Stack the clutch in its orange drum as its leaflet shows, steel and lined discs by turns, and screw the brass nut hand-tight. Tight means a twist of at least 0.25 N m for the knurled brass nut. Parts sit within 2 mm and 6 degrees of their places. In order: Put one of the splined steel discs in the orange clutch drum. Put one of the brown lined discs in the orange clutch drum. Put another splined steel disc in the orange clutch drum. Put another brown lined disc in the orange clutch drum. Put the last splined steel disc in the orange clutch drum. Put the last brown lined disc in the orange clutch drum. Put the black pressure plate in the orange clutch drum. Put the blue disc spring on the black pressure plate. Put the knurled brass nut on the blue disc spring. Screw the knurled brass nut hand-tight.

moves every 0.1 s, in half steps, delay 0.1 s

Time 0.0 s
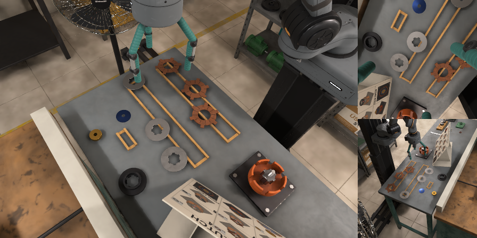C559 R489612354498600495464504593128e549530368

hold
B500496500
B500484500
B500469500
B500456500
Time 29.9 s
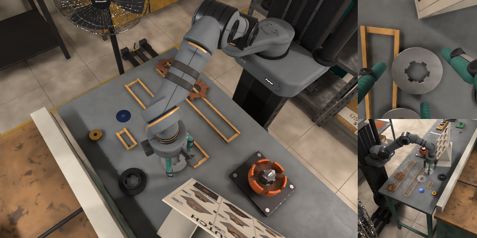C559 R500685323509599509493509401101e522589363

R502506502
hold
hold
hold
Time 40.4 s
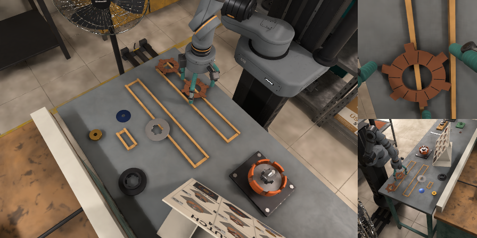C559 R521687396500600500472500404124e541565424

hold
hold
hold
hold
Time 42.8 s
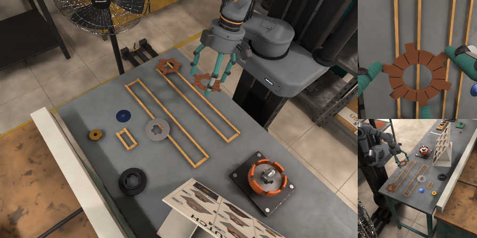C559 R529657378480595476490473404110e556559446

R544490417479474507500
R547496410485472504500
R550496406492472503500
R551498408496472501500
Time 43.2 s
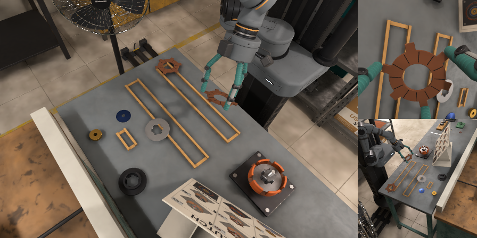C559 R539655359481589459510461409110e556559443

R549500408496472501500
R547502408495472503500
R549502408495472503500
R549502410497472504500
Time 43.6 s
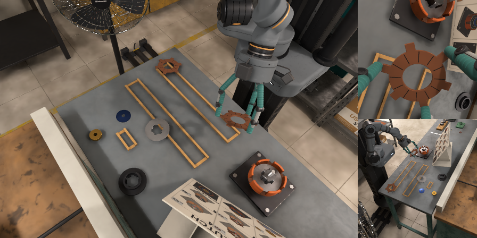C559 R550656339489588454530459414110e554560426

R547502412505474505500
R546504416516476504500
R541506425522478501500
R535508436526480500500
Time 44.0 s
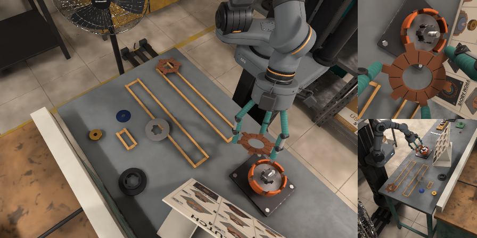C559 R561657320495592461548468418110e555563406

R530508448528484500500
R526510455530486500500
R526510461530488500500
R523512465530490500500
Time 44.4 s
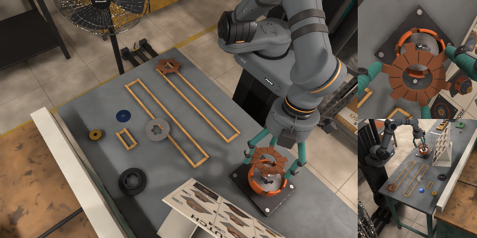C559 R567659309500599483558487419110e558569381

R516514472524492501500
R513516482516496500500
R505510493508498501500
hold
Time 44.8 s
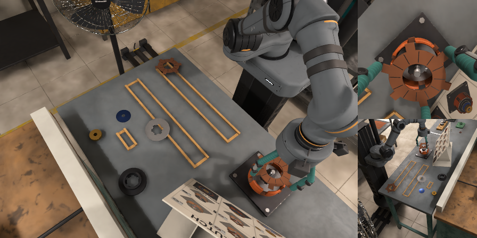C559 R571662304500600500562500421110e562575362

hold
hold
hold
R502528500
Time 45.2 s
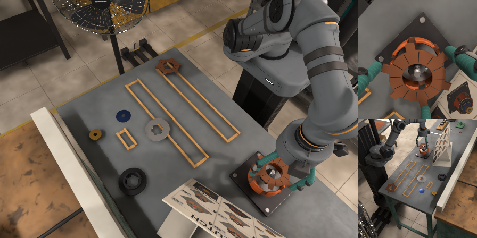C559 R570662304500600500562500421110e562576361

R502552500498500498500
R502544500
R500524502
R500516502
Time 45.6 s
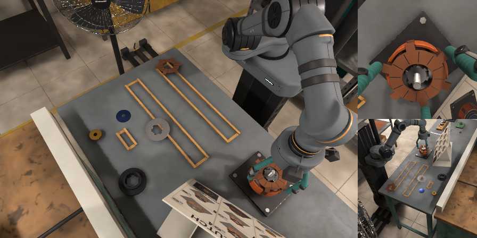C559 R571670304500600500562499421110e562578360

R500514502
R500516500
R500516500
R500516500
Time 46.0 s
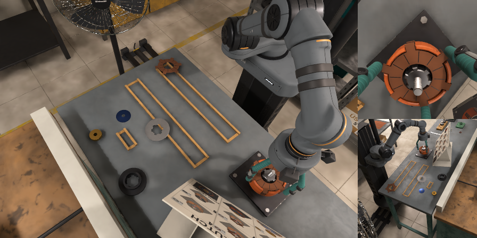C559 R571675304500600500562499421110e562580359

R500516500
R500510500
R500506500500500500514
R500502500500500500510
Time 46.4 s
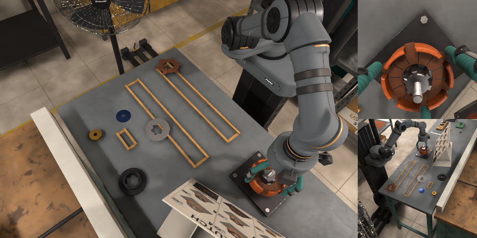C559 R571677304500600499562499421110e562581359

hold
hold
hold
hold
R500478500
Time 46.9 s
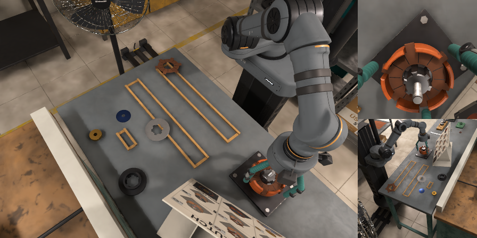C559 R571677304500600499562499421121e562581359

R496456501
R481448509490502501500
R466450515480504501500
R453464522471506502500
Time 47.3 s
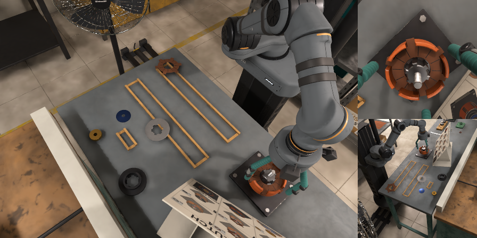C559 R569670304500600496561497421121e561577363

R451480521467508501480
R449488521465510503500
R442490524467510507500
R431492533468512510500
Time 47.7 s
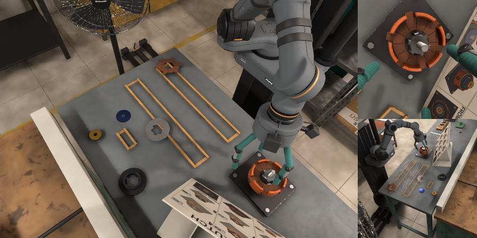C559 R558664309497596472557479420114e555569384

R420492537472514510500
R413496542482514510500
R409500546495516509500
R405502545501518508500
